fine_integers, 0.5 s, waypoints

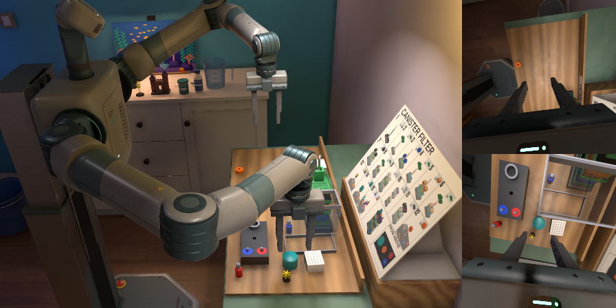R 617 -267 912, -2 1 -100, 100 5 -1, 63. L 570 194 1049, 0 0 -100, 100 1 0, 63. Base. Camera 513 -1119 1720, -5 85 -52, 100 2 -5
61716,-26678,91250,-21558,-22636,86,6333,56963,19376,104870,22037,22349,37,6332,0,0,0

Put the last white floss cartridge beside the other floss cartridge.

67688,-27263,88227,-21567,-22856,23,6333,56559,19959,104923,22092,22409,2,6332,11,3,5
